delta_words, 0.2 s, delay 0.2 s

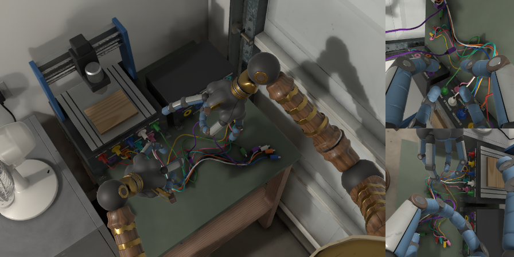R -11 1166 689, -56 82 -7, 1 9 100, 0, tips 0 -4 162, 115 0 177, 0 13 161, -116 0 177. L -120 1314 634, 44 64 63, 32 54 -78, 62, tips 0 41 179, 40 0 179, 0 -40 179, -40 0 179. Base. Camera 2301, -3 87 50, 100 3 0

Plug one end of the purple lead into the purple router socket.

R right 0t500506495i500500500m500490493r500500500 L right 0 open 1t500500500i500500500m500499500r500500500 B500500500
